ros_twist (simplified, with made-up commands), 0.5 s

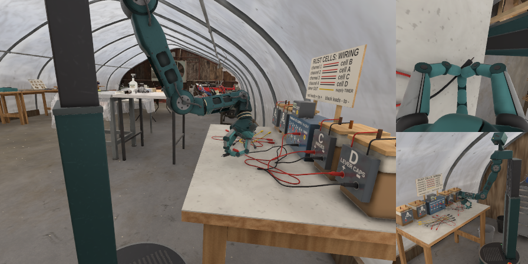R 361 -145 49, -61 -4 -79, -45 84 31, 2, tips 0 -11 136, 6 3 132, -9 5 136. Base. Camera -135 -694 327, 52 81 -25, 84 -54 2

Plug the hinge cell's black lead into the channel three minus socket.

twist: {linear: {x: 0.083, y: 0.020, z: 0.092}, angular: {x: 0.02, y: -0.13, z: -0.66}}
gripper: {position: 0.000}
thumb: {thumb_x: 0.000, thumb_y: 0.000, thumb_z: 0.000}
index: {index_x: 0.000, index_y: 0.000, index_z: 0.000}
middle: {middle_x: 0.000, middle_y: 0.000, middle_z: 0.000}
cmd_vel: {linear: {x: 0.000, y: 0.000}, angular: {z: 0.000}}
